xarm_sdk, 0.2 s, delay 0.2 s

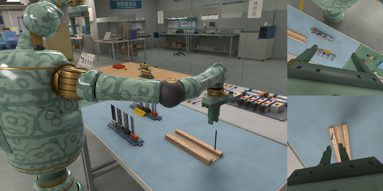R 523 -531 975, -1 0 -100, -97 23 1, 26. L 333 103 1369, 0 0 -100, 0 100 0, 110. Base. Camera -286 -863 1405, 70 63 -34, 66 -75 -6
right.set_servo_cartesian([522.5, -530.6, 974.8, 179.6, -0.3, -103.4])
right.set_gripper_position(198)
left.set_servo_cartesian([332.7, 103.1, 1368.7, -179.8, 0.2, -179.9])
left.set_gripper_position(850)
base.move(0.0, 0.0, 0.0)

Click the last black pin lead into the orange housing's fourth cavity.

right.set_servo_cartesian([529.0, -544.9, 947.4, 180.0, -0.8, -103.4])
left.set_servo_cartesian([332.9, 103.4, 1368.6, -179.8, 0.1, -179.9])
base.move(-0.1, -0.2, 0.0)
